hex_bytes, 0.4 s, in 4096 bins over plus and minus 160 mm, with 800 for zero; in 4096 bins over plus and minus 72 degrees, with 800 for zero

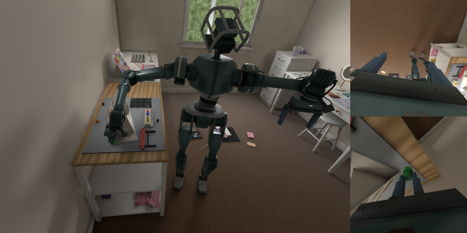R -334 767 783, -29 95 11, -37 -1 -93, 20. L 544 428 589, 0 100 0, -99 0 13, 110. Base. Camera 906, 4 59 81, 100 -7 0

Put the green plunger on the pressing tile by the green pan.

B514D36F985A81190CDEE800800800800800800000800800800
